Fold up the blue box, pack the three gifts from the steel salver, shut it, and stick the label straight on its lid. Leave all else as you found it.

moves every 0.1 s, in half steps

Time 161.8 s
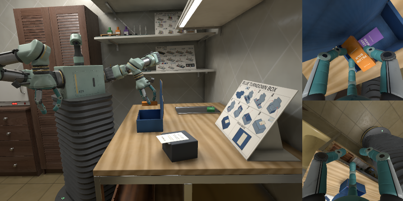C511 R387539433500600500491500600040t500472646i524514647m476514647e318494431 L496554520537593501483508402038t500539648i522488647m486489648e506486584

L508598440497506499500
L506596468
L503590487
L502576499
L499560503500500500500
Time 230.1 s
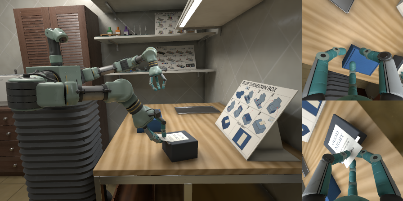C511 R506567415557581514421558479014t500486647i512507647m486508646e409513376 L513536549521597488584476452040t500528646i524486646m476486646e450495603

Rt500505500i495497500m504498500
Rt500505500i495497500m504498500
Rt500500499i499499499m504497500
Rm504497500
Rt500506497i493496496m504498497
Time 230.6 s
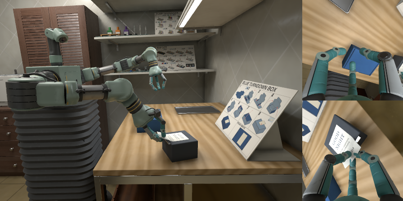C511 R506567415557581514422559479007t500488647i510505647m491506647e409513376 L513536548521597488584476452040t500528646i524486646m476486646e450495603

Rt500512495i487493493m508495494
Rt500516493i483490490m512492491
Rt500514494
Rt500510495i490493494m508495495
R494500501t500506497i495496497m503498498
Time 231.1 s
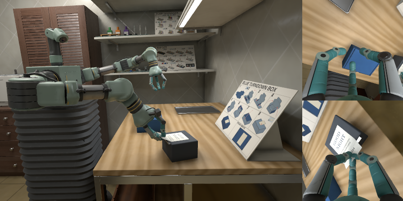C511 R506566415557581515422559479000t500490647i505504646m493504645e409513376 L513536549521597488584476452040t500528646i524486646m476486646e450495603

hold
hold
R496490502t500508496i494495496m505497497
R496478502500502500500t500509496i493494495m506496496
R499464503
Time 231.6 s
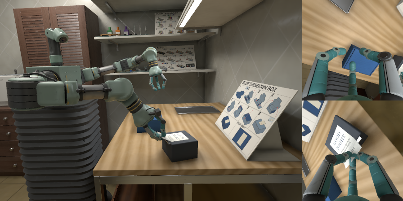C511 R506566415557581515422559480001t500490647i505504646m492505645e409513376 L513536549521597488584476452040t500528646i524486646m476486646e450495603

R501456502t500507497i494495497m505497498
R504448503
R506440504t500507497i493495496m506497497
R506430504t500508496i492495495m507496496
R504422504t500509496i490494494m508495495
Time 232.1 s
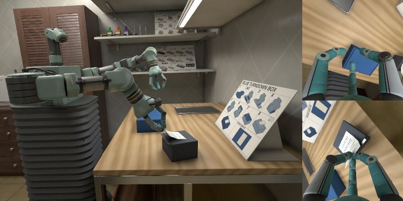C511 R507556415557581514422559480000t500491647i505504646m493504645e409509376 L513536549521597488584476452040t500528646i524486646m476486646e450495603

R499418512t500510495i489493493m509495494
R496418524500502500500t500511494i488492492m510494493
R492438551500504500500t500512494m511494493
R488462580500506500500t500512493i486491490m512493492
R485484599498508501500t500513493m513493492e544478530
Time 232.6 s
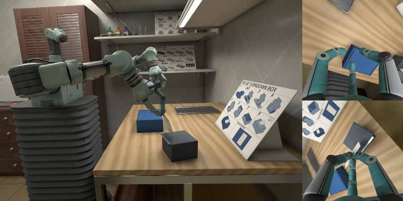C511 R507542421557581513421559482000t500492647i504504646m493504645e412504378 L512536548521597488584476452040t500528646i524486646m476486646e450495603

R485494608500508500500e548478534
R483496609500508500500
R483498609500508500500
R483496609500508500500
R483498609500508500500
